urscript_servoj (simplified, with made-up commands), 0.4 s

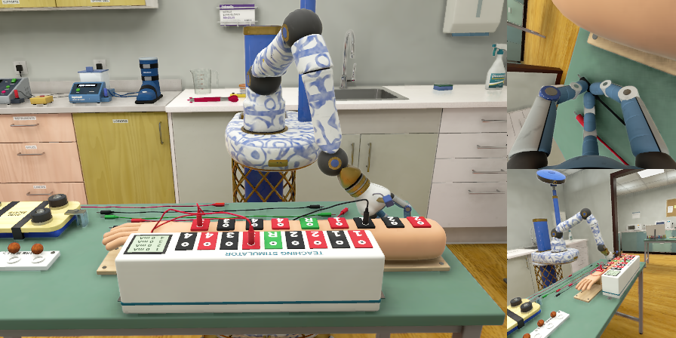R joints -16 58 8 109 110 34 14, 479 338 811, 15 71 -69, -15 -67 -72, 6, tips 0 -15 146, 8 1 142, -9 1 142. Torso joints 581. Base. Camera 1356 -24 1297, -94 -1 -34, -1 100 -2
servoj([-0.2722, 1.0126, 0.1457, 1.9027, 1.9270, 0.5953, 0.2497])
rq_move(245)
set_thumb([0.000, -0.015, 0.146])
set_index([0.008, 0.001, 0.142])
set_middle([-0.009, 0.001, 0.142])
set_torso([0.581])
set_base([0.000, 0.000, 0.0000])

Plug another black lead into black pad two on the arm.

servoj([-0.2623, 0.9478, 0.1552, 1.9194, 1.8355, 0.5738, 0.3350])
rq_move(255)
set_thumb([0.000, -0.012, 0.146])
set_index([-0.004, -0.001, 0.135])
set_middle([0.003, 0.000, 0.136])
set_base([0.000, 0.000, -0.0001])
